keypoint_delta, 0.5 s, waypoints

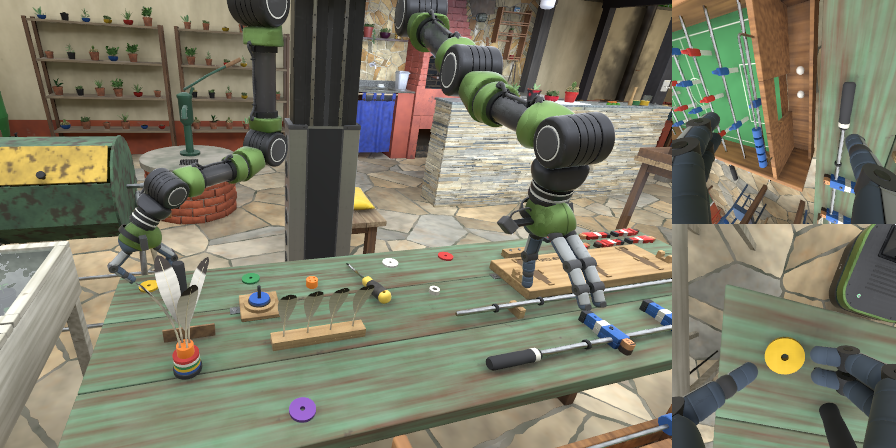R -430 547 798, -1 100 0, 81 1 58, 49, tips 0 -33 130, 12 32 131, -12 33 131. L 372 334 517, 19 91 -38, -10 40 91, 126, tips 0 75 145, 12 -74 147, -12 -74 147. Base. Camera 571, 2 42 91, 100 -6 0

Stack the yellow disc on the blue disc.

R502519498t500500500i500500500m500499500 L500500500 B500500500
